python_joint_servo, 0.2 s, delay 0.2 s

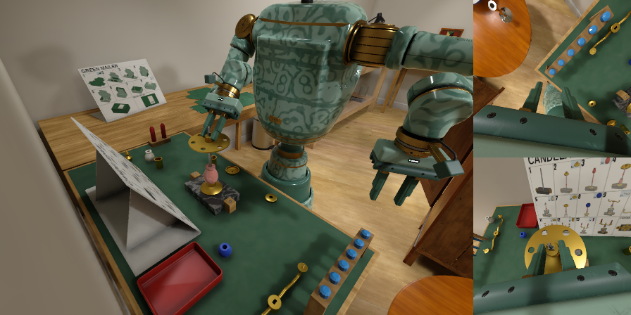R joints 38 7 -52 120 43 -123 -97, 470 2 235, 69 18 -70, 25 -97 0, 25. L joints 101 93 -104 120 116 -99 -93, 340 450 220, 1 -1 -100, 50 -87 1, 38. Torso joints 352. Base. Camera 830 487 546, -59 -60 -54, -73 69 3
right.servo_j([0.657, 0.115, -0.902, 2.098, 0.749, -2.142, -1.686])
right.gripper.move(0.025)
left.servo_j([1.768, 1.627, -1.807, 2.089, 2.028, -1.722, -1.629])
left.gripper.move(0.038)
torso.move(0.352)
base.move(0.000, 0.000, 0.000)

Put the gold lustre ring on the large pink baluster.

right.servo_j([0.626, 0.228, -1.042, 1.995, 0.558, -1.828, -1.705])
right.gripper.move(0.001)
